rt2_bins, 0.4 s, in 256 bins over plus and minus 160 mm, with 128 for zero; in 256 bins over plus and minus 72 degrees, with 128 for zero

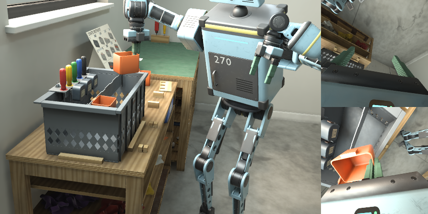R 458 -313 354, -1 -1 -100, -95 30 0, 2. L 368 249 365, 16 -13 -98, 63 78 0, 110. Base. Camera 1611 726 703, -74 -57 -36, -62 78 5

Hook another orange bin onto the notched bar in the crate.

0 199 143 105 129 129 193 255 128 128 128 128 128 128 0 128 128 128
